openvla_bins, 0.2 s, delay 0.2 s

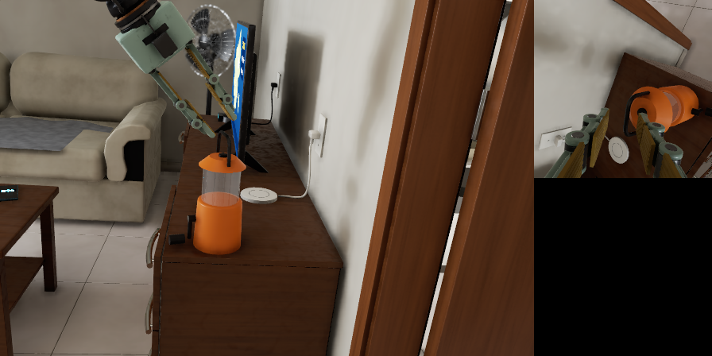R -107 -126 988, 52 70 49, -77 64 -9, 45. Camera 505, 10 -94 -32

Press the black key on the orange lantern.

134 137 134 128 128 128 66
